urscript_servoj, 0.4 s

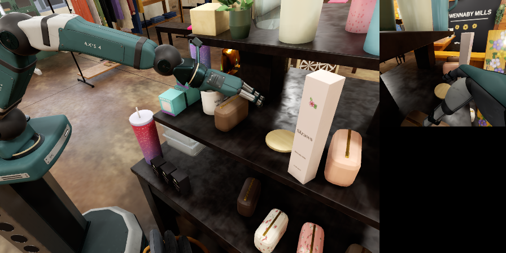R joints 7 36 76 12 56, 821 -63 140, 53 43 -73, 66 -75 3, 96, tips 15 -12 123, 21 104 125, 4 106 125. Torso joints 602. Camera 687 -625 474, -4 80 -60, 99 -5 -13
servoj([0.1306, 0.6305, 1.3297, 0.2041, 0.9765])
rq_move(0)
set_thumb([0.015, -0.012, 0.123])
set_index([0.021, 0.104, 0.125])
set_middle([0.004, 0.106, 0.125])
set_torso([0.602])

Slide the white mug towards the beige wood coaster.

servoj([0.0408, 0.4589, 1.5466, 0.2398, 0.8713])
set_index([0.021, 0.105, 0.124])
